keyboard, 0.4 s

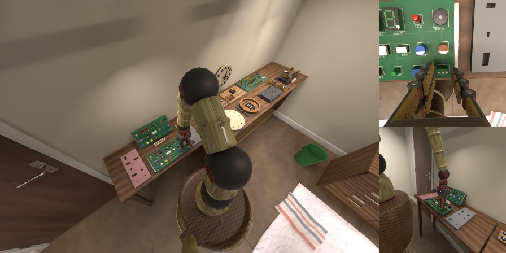R -36 883 461, 0 100 1, 78 0 63, 30. Base. Camera 959, 0 81 59, 100 0 0

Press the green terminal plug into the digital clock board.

> d13 r63 w3 z15
